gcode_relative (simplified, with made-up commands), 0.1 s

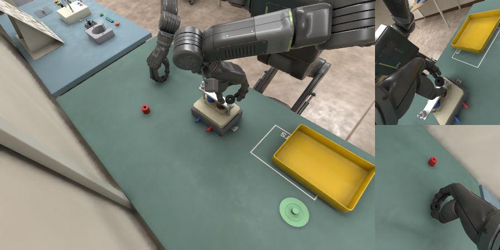R 472 -315 15, 0 0 -100, 100 -1 0, 21, tips 15 27 125, 24 63 125, 6 64 125, -11 43 56, -22 42 51. L 471 56 146, 0 -1 -100, 87 -48 0, 34, tips 15 -22 125, 24 -71 125, 6 -71 125, -10 -41 65, -22 -40 58. Base. Camera 795 287 606, -31 -47 -83, -71 69 -13

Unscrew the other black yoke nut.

T1 G91 G1 X0.0 Y0.0 Z0.0 A0.0 B0.0 C0.0 S6.6
T2 G91 G1 X0.5 Y0.6 Z-0.8 A-0.4 B0.3 C-11.6 S34.8
